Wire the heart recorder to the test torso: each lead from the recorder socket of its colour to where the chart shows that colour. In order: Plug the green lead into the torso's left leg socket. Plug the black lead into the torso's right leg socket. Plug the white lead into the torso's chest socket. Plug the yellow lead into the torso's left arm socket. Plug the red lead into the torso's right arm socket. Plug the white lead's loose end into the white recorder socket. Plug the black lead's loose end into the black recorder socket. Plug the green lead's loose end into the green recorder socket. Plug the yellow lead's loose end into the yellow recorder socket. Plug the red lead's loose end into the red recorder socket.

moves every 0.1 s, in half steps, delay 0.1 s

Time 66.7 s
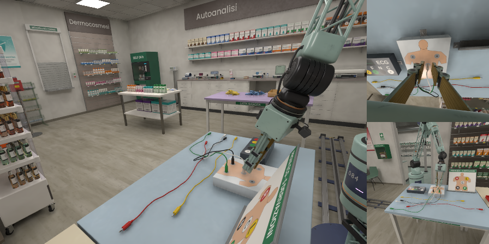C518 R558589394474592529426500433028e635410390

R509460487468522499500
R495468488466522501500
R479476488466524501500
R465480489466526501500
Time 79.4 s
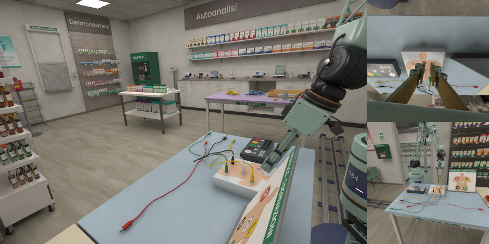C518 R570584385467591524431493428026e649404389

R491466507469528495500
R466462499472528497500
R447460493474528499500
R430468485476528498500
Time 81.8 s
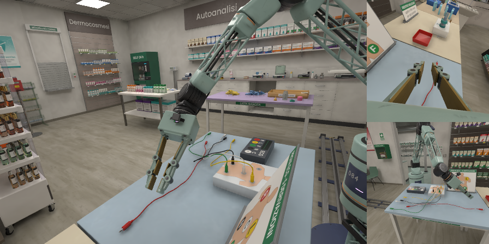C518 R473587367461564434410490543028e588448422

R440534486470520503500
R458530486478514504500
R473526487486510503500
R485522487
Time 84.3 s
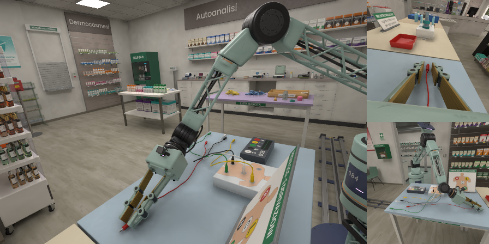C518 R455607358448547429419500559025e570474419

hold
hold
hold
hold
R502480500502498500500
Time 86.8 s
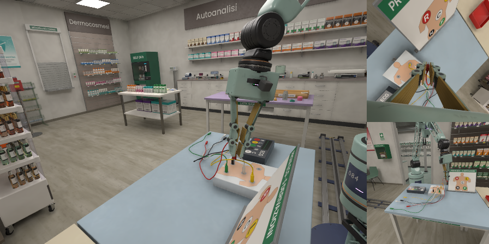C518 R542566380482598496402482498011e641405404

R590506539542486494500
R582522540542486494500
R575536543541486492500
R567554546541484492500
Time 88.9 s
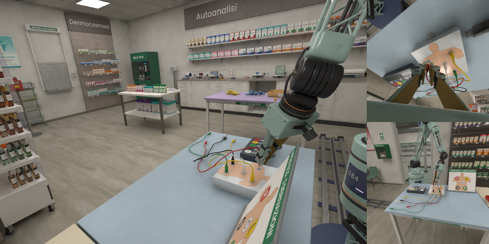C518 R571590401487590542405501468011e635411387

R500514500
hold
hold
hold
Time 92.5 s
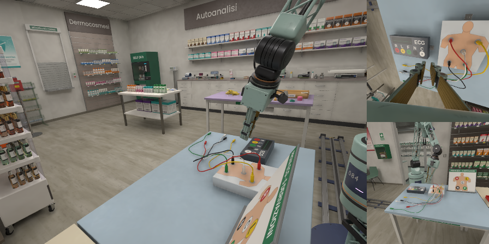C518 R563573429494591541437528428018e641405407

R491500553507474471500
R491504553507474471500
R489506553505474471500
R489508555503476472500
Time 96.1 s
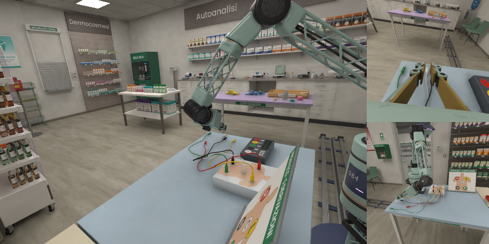C518 R555597509550553568580500440018e582457440

R513534513500504500500
R507534507
R502530504
R500522500500500500500
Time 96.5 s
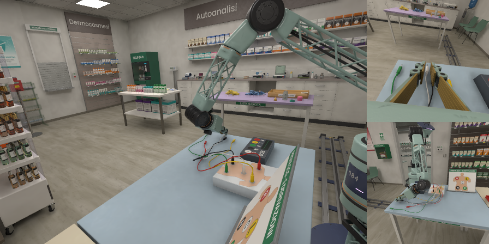C518 R557604512552553567579500438018e580461444

R500514500
hold
R500502500
R500500500500500500482
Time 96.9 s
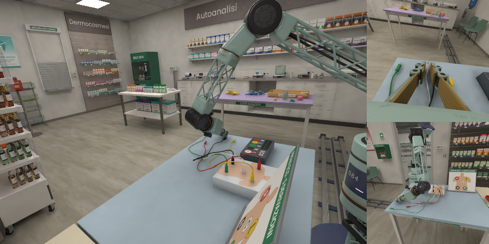C518 R557606512552553567579500438018e578464444

R500500500
hold
hold
hold
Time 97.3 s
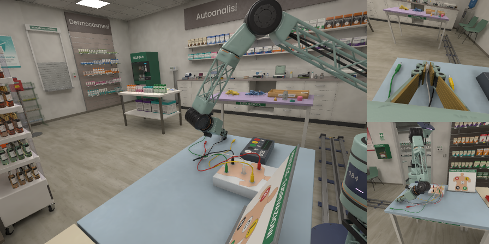C518 R557606512552553567579500438011e578464444

hold
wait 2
R492482505
R485460510
R475430515498500502500
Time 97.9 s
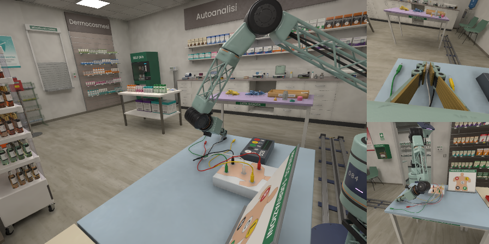C518 R556604513552553567579500438011e578464444

R472412517494500503500
R479414508484500506500
R489430495475500511500
R502454478469498515500
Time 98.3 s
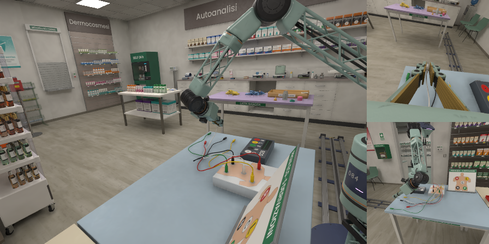C518 R551588515551560562579498438011e586453446

R509472467466498517500
R512484463464498518500
R514488458464498518500
R518490456464498518500
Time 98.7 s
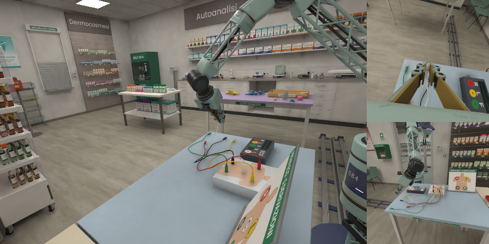C518 R553582508541577548581493442011e600437447

R520492454464498518500
R523492451462500518500
R525492449462500518500
R527494447462498518500
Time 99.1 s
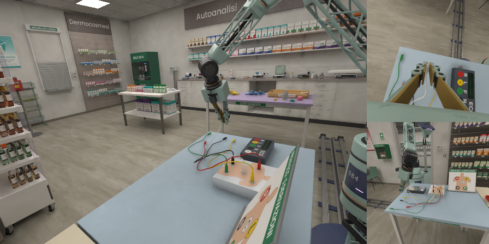C518 R557580498530591529583490445011e614425449

R527496445462498520500
R527496445462498520500
R526496443462500520500
R528496441462500520500
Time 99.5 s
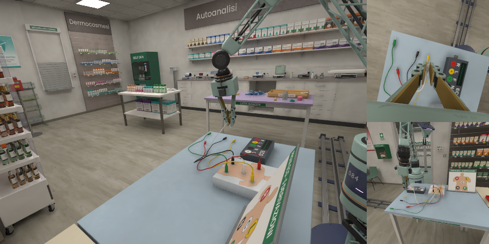C518 R562579487516598507586490450011e627416451

R530496441464498522500
R530498437464498522500
R530500435464500522500
R527502431464500522500
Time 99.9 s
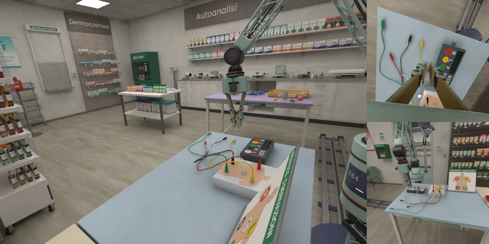C518 R568579474501599485588492453011e639409454

R527504429464498522500
R527508423464500522500
R522512421466500521500
R513522428472500519500
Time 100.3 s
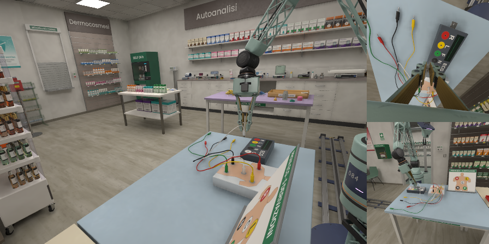C518 R573580460486592464589496455011e646406457

R504528441479500512500
R500528460486500505500
R499520474
R499514486
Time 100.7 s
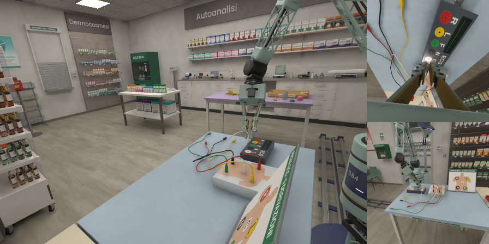C518 R574584449479586453589498455011e643409460

R499508492
hold
hold
hold
R500510498504502500500
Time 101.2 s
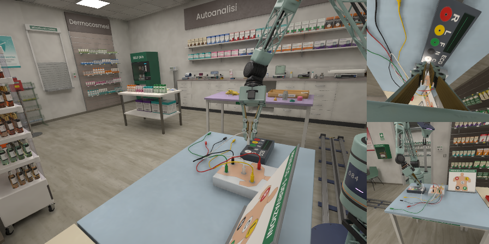C518 R574586448479586453589497455011e641410461

R500522496508502497500
R500526496508502497500
R500522500
R500518502
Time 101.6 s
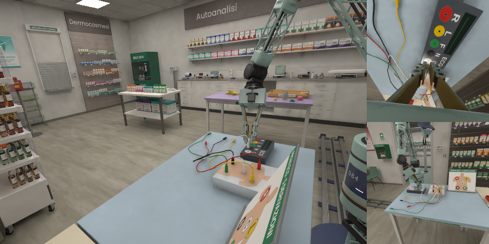C518 R574590447480588456589498454011e639411459

R500516500
R500510500
hold
hold
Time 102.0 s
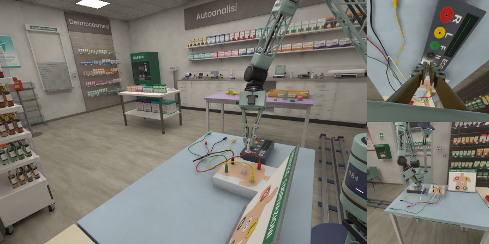C518 R574592447479588456589498454011e637412460

R500512500
R500520500
R500526500
R500526500
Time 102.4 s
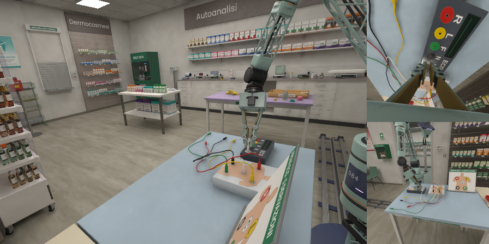C518 R574594447479587456589498454011e636413461

R500526500
hold
hold
R500508498
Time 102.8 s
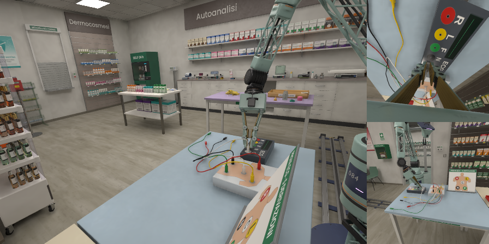C518 R574595447479587455589498454011e634414463

R500500498
R500498498
hold
hold
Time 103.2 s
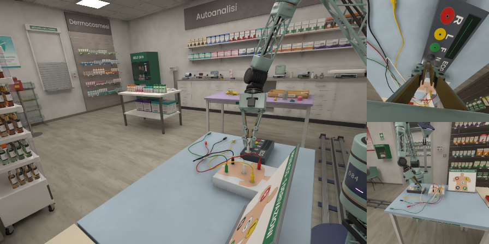C518 R574595447480588457589498454011e635413461

hold
R500500500500498500513
R500498502500500500517
R505480512
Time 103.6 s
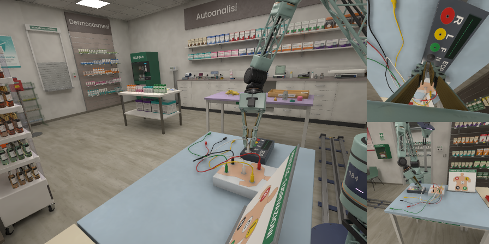C518 R574595447480588457589498455011e635413461

R513462525502500498500
R523464550511502489500
R527480568520504480500
R518498577526506475500
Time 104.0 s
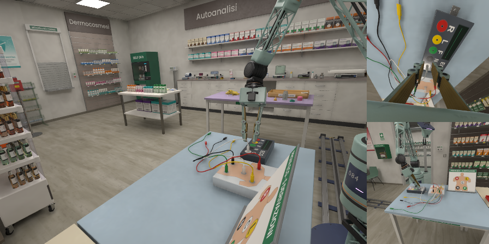C518 R577589454483591461588496453028e641410460

R504504576530506475500
R481504568531506473500
R468496557531504471500
R459490548529502471500
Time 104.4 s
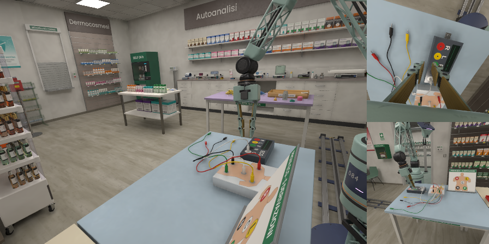C518 R577589469498598478585490448028e640409458

R458488540529500469500
R459488536531502471500
R457492532534502475500
R459494530536502476500
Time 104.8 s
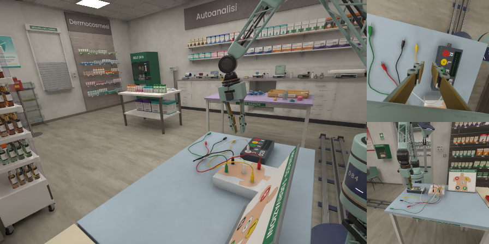C518 R569586477518598496581483445028e629415453

R457498528536500478500
R459502528536500480500
R463504528538502480500
R466506525538502480500
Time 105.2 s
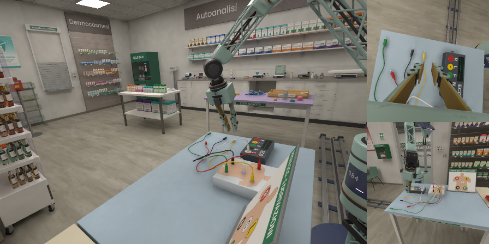C518 R560585483533593518578484440028e616423448

R466506523538500480500
R470508523536500480500
R472512521536502480500
R476516520538502480500
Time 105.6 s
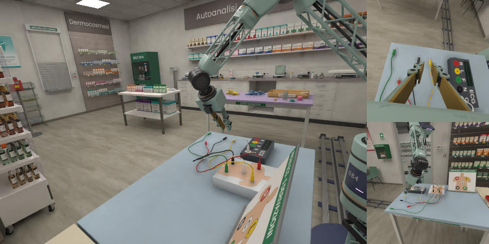C518 R554586488546581537575488435028e601435442

R480518522538500480500
R486518521538500480500
R490520521536500482500
R494522519533498485500
